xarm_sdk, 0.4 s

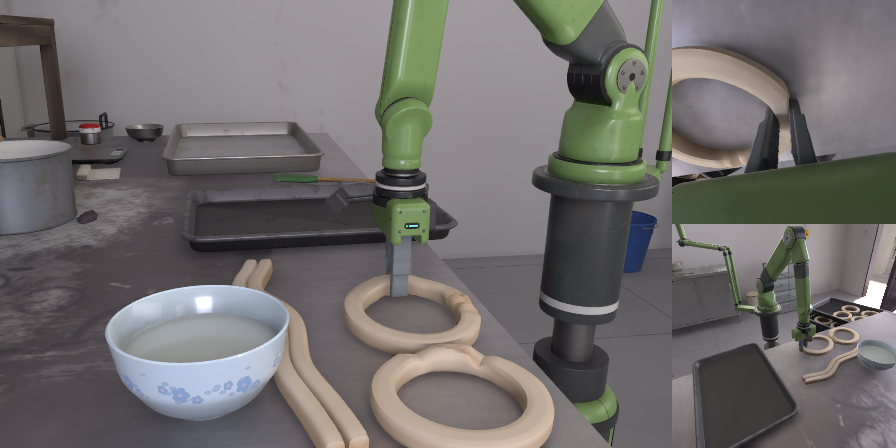R 168 261 800, 0 0 -100, 72 -69 0, 14. Camera -218 926 1131, 56 -77 -29, -81 -59 1
arm.set_servo_cartesian([168.4, 260.8, 799.7, -179.9, -0.1, 46.2])
arm.set_gripper_position(114)

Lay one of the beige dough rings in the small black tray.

arm.set_servo_cartesian([163.8, 264.4, 838.8, -173.1, -0.2, 45.5])
arm.set_gripper_position(95)
